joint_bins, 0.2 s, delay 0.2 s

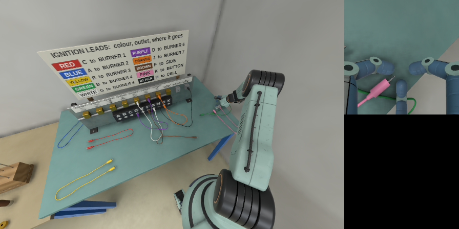R joints 47 59 78 64 30 -40, 524 -442 830, 54 -1 -84, 42 -87 27, 25, tips 0 -21 133, 18 11 133, -18 10 132. Torso joints 301. Base. Camera 40 181 1547, 57 -24 -78, -38 -92 0

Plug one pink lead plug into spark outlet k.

130 126 133 133 128 121 47 128 128 128 128 128 128 128 128 128 128 128 128 128
